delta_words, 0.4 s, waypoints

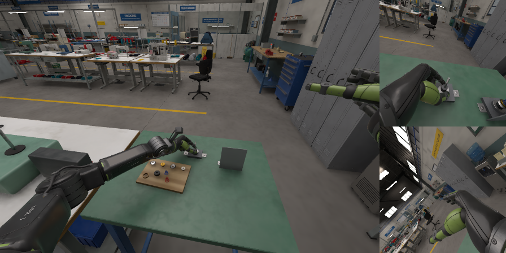R 292 89 305, -32 -2 95, 94 -11 32, 96, tips 15 -12 123, 21 106 124, 4 106 125, -13 107 122, -28 104 102. L 23 502 569, 75 66 6, 9 -1 -100, 10, tips 15 -30 125, 16 -65 126, 6 -45 62, -10 -43 56, -22 -42 51. Base. Camera 538, 0 54 84, 100 0 0

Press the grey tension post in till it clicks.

R right 1 L left 1 up 2 open 2t500503500i500499500m500500507r500503508l501503507 B500500500
